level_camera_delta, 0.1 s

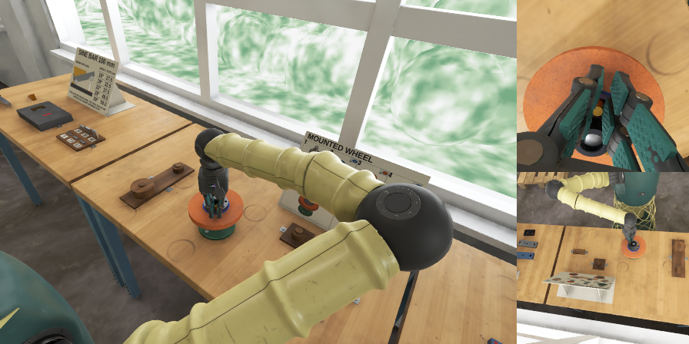R -97 623 609, 0 100 1, -100 0 -4, 11. Base. Camera 760, 3 61 79, 100 -5 0

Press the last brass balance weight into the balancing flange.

R500502500500500500489 B500500500
